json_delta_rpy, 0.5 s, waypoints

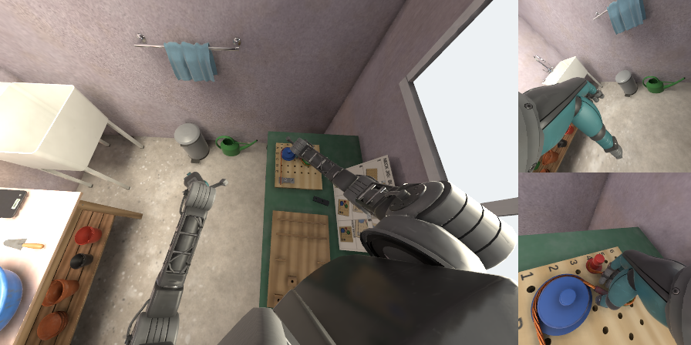R 387 -533 39, 8 14 -99, -18 -97 -15, 23, tips 15 27 125, 23 65 125, 6 66 125, -10 40 64. L 508 -4 281, 0 0 -100, -100 0 0, 96, tips 15 12 123, 21 -106 124, 4 -106 125, -13 -107 122. Base. Camera 202 -37 972, 27 -24 -93, -67 -74 0

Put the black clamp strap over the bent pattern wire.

{"right": {"position": {"x": 1.2, "y": -0.8, "z": 70.8}, "thumb": {"thumb_x": 0.2, "thumb_y": 0.1, "thumb_z": -0.8}, "index": {"index_x": 0.5, "index_y": 0.8, "index_z": -0.1}, "middle": {"middle_x": 0.0, "middle_y": 0.1, "middle_z": 0.4}, "ring": {"ring_x": 0.0, "ring_y": -0.1, "ring_z": 1.3}}, "left": {"position": {"x": -0.1, "y": -0.1, "z": 0.0}}}
